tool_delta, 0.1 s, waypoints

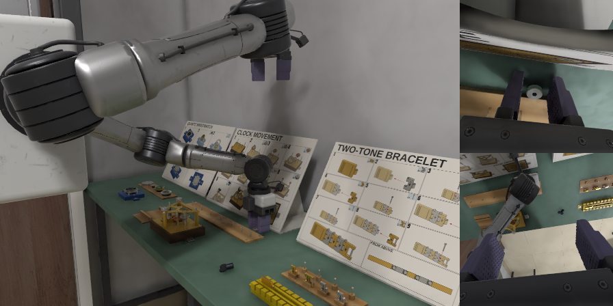R 109 -27 1020, 0 100 0, 54 0 -84, 94. L 80 405 1049, 0 100 0, 55 0 -84, 33. Base. Camera 424, 0 17 98, 100 2 0

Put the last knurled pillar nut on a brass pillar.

R500500500 L500500504500500501467 B500500500
